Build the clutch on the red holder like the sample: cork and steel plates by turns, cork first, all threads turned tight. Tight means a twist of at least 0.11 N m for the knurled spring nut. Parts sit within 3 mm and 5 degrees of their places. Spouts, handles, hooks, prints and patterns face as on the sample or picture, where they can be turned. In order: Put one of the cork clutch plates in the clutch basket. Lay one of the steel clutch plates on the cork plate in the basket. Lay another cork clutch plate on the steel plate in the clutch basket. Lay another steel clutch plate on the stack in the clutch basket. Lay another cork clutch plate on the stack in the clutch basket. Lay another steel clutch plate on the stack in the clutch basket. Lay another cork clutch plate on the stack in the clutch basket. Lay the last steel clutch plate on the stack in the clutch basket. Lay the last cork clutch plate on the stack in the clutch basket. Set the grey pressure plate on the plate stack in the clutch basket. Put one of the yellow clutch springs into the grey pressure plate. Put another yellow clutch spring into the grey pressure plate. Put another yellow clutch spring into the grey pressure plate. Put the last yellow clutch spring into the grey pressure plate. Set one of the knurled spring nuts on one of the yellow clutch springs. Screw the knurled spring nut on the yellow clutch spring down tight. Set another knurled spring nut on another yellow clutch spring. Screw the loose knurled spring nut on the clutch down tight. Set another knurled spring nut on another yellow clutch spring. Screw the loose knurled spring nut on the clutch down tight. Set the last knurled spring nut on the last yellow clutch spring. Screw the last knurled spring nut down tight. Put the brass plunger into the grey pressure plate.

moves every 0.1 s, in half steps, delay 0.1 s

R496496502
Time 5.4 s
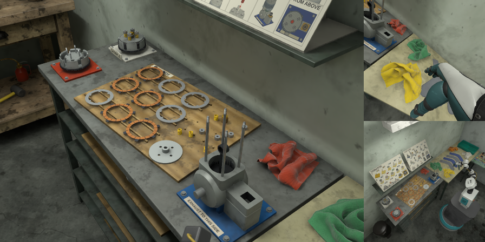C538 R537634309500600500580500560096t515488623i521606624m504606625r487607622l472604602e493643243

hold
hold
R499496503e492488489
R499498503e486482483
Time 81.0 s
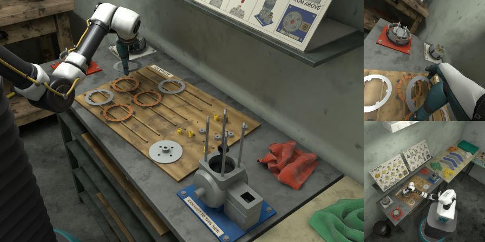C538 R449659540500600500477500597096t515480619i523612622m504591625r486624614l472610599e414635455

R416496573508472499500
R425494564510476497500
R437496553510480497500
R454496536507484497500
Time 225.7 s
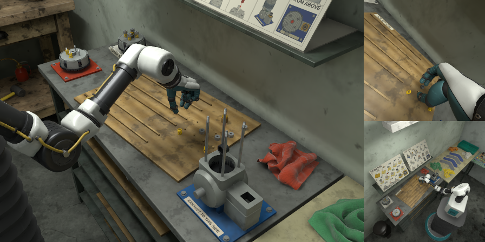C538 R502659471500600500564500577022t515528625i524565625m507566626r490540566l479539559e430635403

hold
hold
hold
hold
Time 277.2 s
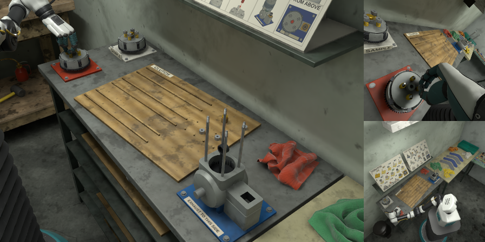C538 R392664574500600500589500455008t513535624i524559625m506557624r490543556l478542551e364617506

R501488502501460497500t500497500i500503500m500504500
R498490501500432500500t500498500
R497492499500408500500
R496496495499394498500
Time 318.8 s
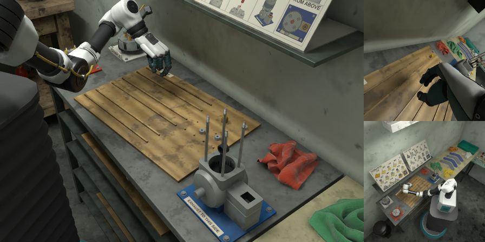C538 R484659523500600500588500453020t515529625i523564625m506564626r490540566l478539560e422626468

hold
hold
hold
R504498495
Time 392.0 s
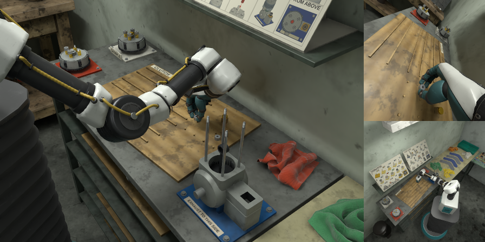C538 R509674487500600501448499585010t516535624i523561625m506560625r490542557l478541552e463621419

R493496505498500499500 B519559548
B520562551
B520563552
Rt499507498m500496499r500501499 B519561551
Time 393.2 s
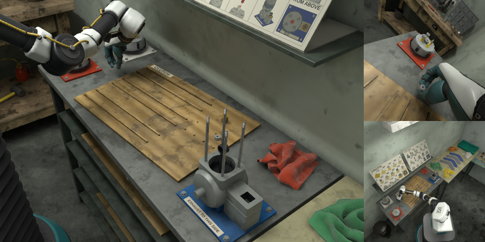C538 R440673561500600500425500566010t515535624i523561625m506560626r490542556l478541551e420620479

hold
hold
hold
hold
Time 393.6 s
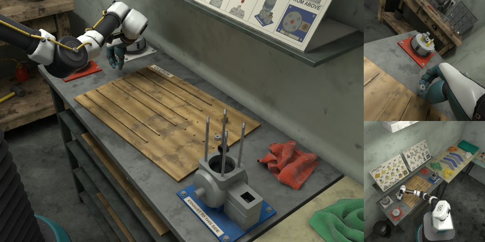C538 R440673560500600500425500566010t515535624i523561625m506560626r490542556l478541551e419620479

hold
hold
hold
R482482505500492500500
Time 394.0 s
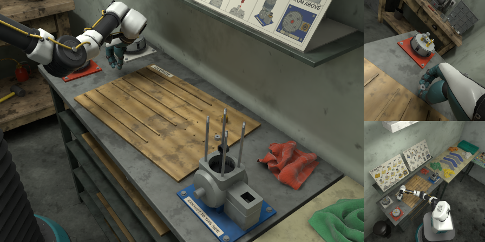C538 R440674561500600500425500566010t515535624i523561625m506560626r490542556l478541551e419620479

R463466513500484500500
R446448523500474500500
R435440528500468500500
R428440533500464500500
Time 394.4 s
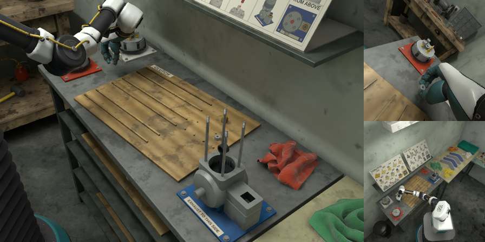C538 R432667564500600500417500556010t515535624i523561625m506560626r490542556l478541551e416621485

R427450531500462500500
R427468531500462500500
R428488533500464500500
R428496533500464500500
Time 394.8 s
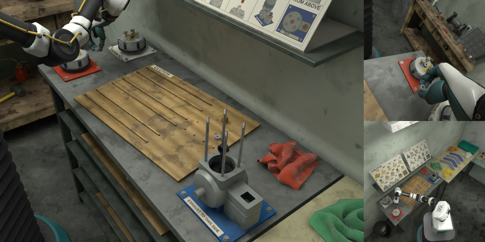C538 R418659571500600500405500532010t515535624i523561625m506560626r490542556l478541551e406621498

R428496530500464500500
R433496527500468500500
R443498523499472498500
R461502515499482498500
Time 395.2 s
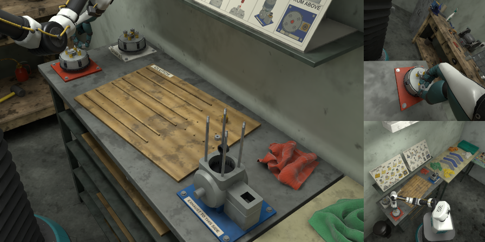C538 R405659577500600500401500510010t515535624i523561625m506560626r490542556l478541551e397619507

R477506509500490500500
R491504501500496500500
Rt501507498i500496499m500495498
hold
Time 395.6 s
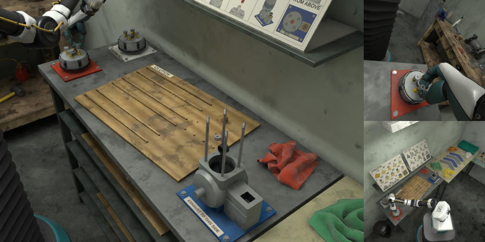C538 R400660580500600500400500501010t515535624i523561625m506560626r490542556l478541551e392618512

hold
R498502497
R498506497
R498508497
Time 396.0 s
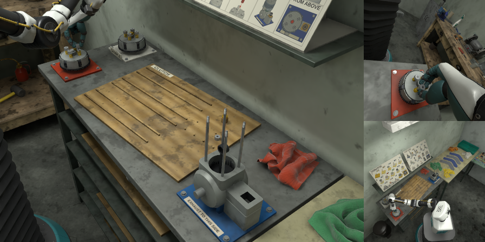C538 R400660580500600500400500501010t515535624i524560625m506560626r490542556l478541551e392618512

R497508499
R497508499
R497504499
R498500497
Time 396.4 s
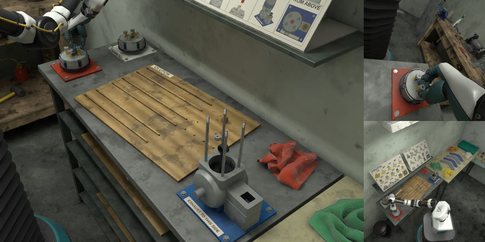C538 R400663580500600500400500501010t515535624i524560625m506560626r490542556l478541551e392618512

hold
hold
R499498498500542500500
R499498498500584500500
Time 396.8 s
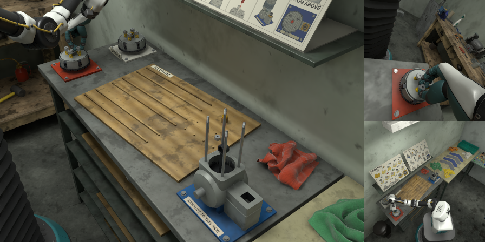C538 R400663580500600500401500511010t516535624i524560625m506559625r490542556l478541551e393620509

R498498497502608499500t500509497m500496498
R498498497502614499500t500510497i499495498
R497498499501618502500t500511496m500495497
R497498499501620502500t500510497l500501499
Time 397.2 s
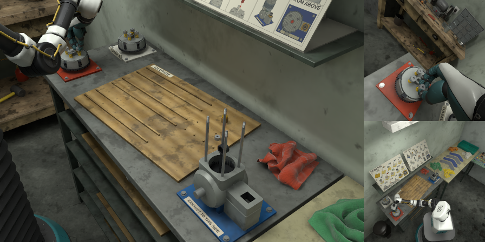C538 R400663579501600499430501571009t515536624i524560625m506559625r490542556l478541551e395631494

R498498501502618499500
R498496501502614499500
R498496501502612499500
R501498502500612500500
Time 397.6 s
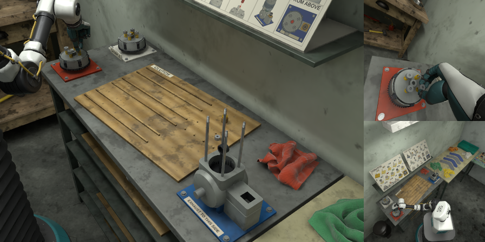C538 R400663579499600500514500599009t515535624i524560625m506559625r490543556l478542551e377642484

R501498502499614498500
R501496502498618497500
R501496502498618497500t501511496m500497499r500501500
R501496502499618498500
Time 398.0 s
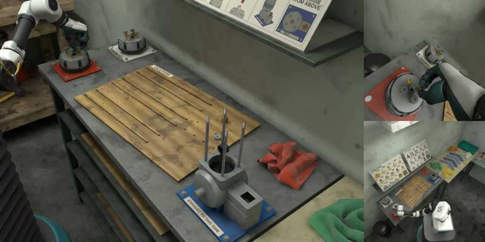C538 R399664579499600500576501566009t515535624i524559625m506558624r490543556l478542551e362641489

R503496501499616498500
R502496499499618498500
R502496499498616497500
R502496499497616499500
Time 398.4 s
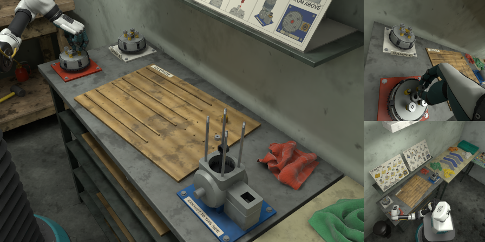C538 R399664579499600501598501478009t515534624i524558624m506558624r490543556l478542551e357629508

R502494499497588499500
R502494496499546498500
hold
hold
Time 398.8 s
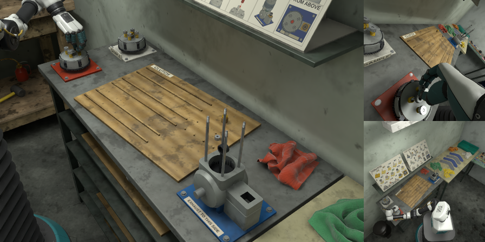C538 R400664580500600501581500442010t514534624i524558624m506558625r490543556l478542551e360621516

Rt504513497i499498500
Rt502506499i499499500m500498500
Rt499500500i500499500m500501500
Rt499498500i500502500m500503500
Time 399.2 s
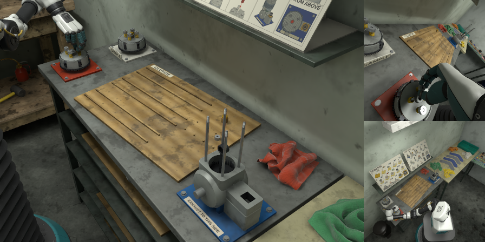C538 R400663579500600501581500442010t515533625i523559625m506558625r490543556l478542551e360621516

Rt499498500i500503500
Rt500499499i500503500
Ri500500499m500501500
Rt500501499i500499500
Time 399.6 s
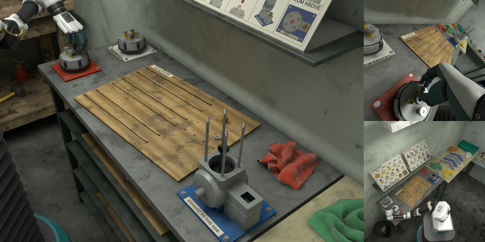C538 R400663579500600500581500442017t514529624i524561624m506561625r490543556l478542551e360621516

hold
R497496499500498500500
R497496499500494500500t500502500
R497494499500484500500
R494488499500472500500
R493486497500448500500
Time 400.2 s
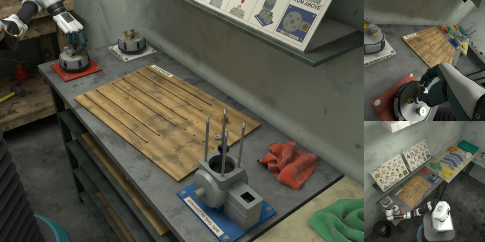C538 R400663580500600500584500446016t514530624i523560625m506561625r490543556l478542551e359622515

R496490498500420500500
R498496497500402500500t500499500i500501500m500502500r500500503l500499501
R498496497502394499500t501499500i500502500r500498506l501498505
R498498497502392499500i500503500r500498504l500498504
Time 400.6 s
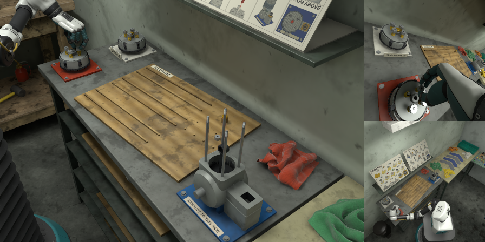C538 R399662580499600500600501503016t514531624i523561625m506562625r490543557l478542551e356634501

R499498498501392497500r500498506l501498506
R499496498499392498500l500500503
R497496499500392500500r500499504l500500503
R497498499500392500500r500500502l500500502
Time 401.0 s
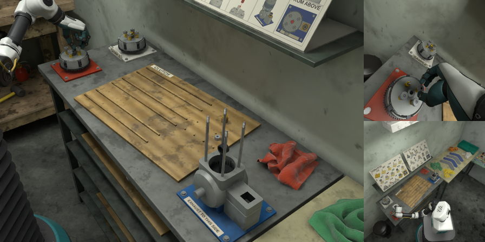C538 R400662579500600500569500572018t515530624i523563625m506563625r490541564l478540557e363641489

R499498498500392500500r500500502
R499496498500392500500r500500501
R496496498501392502500l501500501
R496496498501392502500
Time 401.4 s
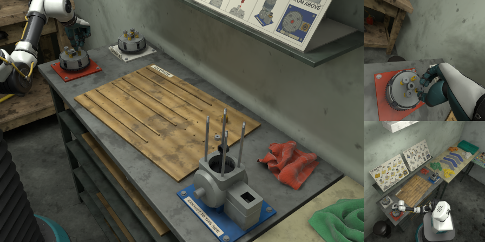C538 R400662579501600500500500600018t515530624i523563625m506563625r490540566l478539559e382640484

R499498498498392501500
R499498498498392501500
R499496498498392501500
R499496498498392501500
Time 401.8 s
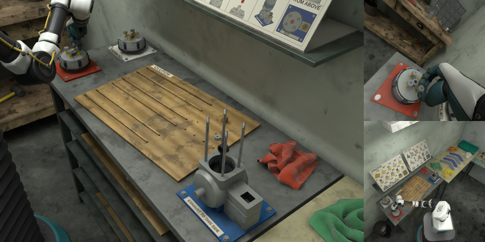C538 R399662579501600500437500578018t515530624i523563625m506563625r490540566l479539559e393634490

R499494498498392501500
R497498499499406503500
R497502499501430502500
R496504498500458500500
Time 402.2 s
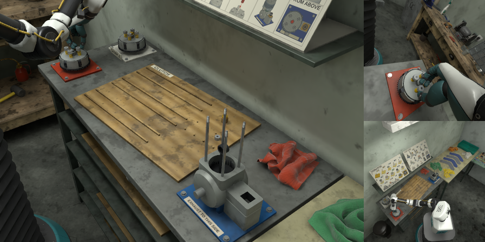C538 R400662580500600500401500516018t515530624i523563625m506563625r490540566l479539559e393621507

hold
R499498496
hold
hold
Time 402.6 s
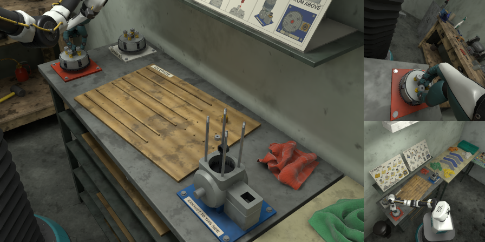C538 R399663580500600500400500498018t515530624i523563625m506563625r490540566l479539559e392617512

R496496498500504500500t500504500i500497500m500496500
R497496499502512499500
R497498499502536499500t500504500
R498498497500564500500t500499500i500497501m500497501
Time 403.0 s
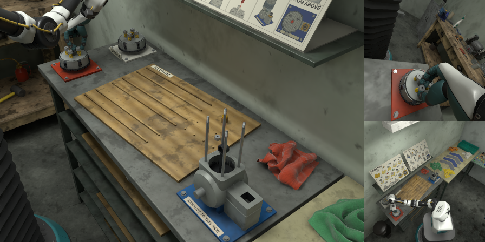C538 R400663580500600500400500502014t515532624i524561625m506561625r490540566l479539559e392618511

R497498495500588500500i500497501
R497498495500600500500t501504499i500501500m500499500
R498498497500608500500t501511497i499498498m500497497r500500498l500500499
R497496499500608500500t502518495i499495497m500494496r500500497l500500497
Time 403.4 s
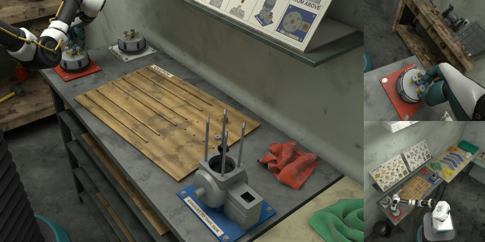C538 R400663579501600500422501563012t515532624i524560625m506559626r490540566l479539559e394632492

R496496501501608502500t502518494i499492497m499491496
R496496501501610502500r500500497
R496496501502608499500r500500497l501501498
R497496502499608498500l501501498
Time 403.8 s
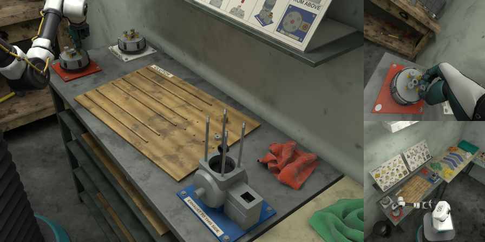C538 R400664579499600500479500598009t515535624i524559624m506559625r490540563l479539557e385640484

R498496501499610498500r500500497l501501498
R498496501499610498500l500500498
R498496501499608498500r500500497l500500498
R498496501499610498500
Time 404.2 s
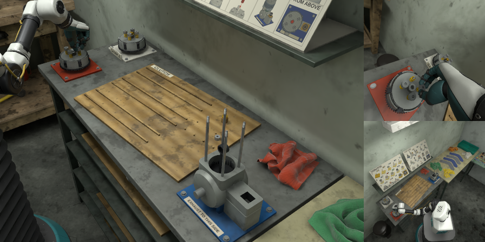C538 R399664579499600500553500585009t515535624i524559624m505558625r490540560l479540554e365642487

R498496501499610498500r500501498l500501498
R498496501497610499500
R500494500497608499500
R500494500497608499500r499501499l500501499
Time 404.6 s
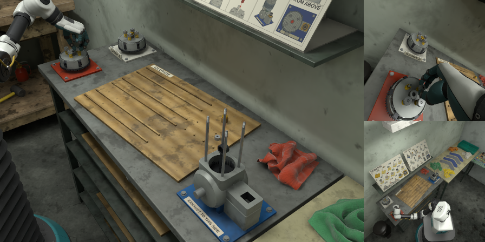C538 R399664579499600501597501523008t515535624i524559624m505558625r490541557l479541552e356636498

R499494498497610499500
R499494498497602499500
R501494497497566499500r500501499
R499494496497528499500
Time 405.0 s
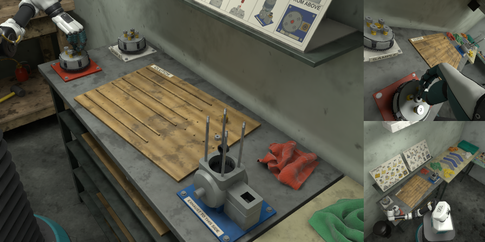C538 R399664580500600501587500450008t515535624i524558624m505558625r490542557l478542551e359623514

hold
hold
R499494496498496501500t501513496i499495499m500494498
R498494497498490501500t500504499i500498500m500498499
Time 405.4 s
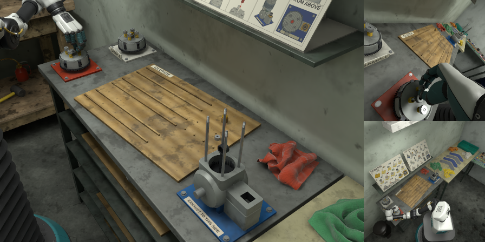C538 R399664580501600500580500440008t515535624i524558624m505558625r490542556l478542551e360620517

R498490497500476500500t500499500i500501500m500501500
R498486497500460500500t500497500i500503500m500503500
R499486498500434500500
R497492499500408500500i500502500m500502500
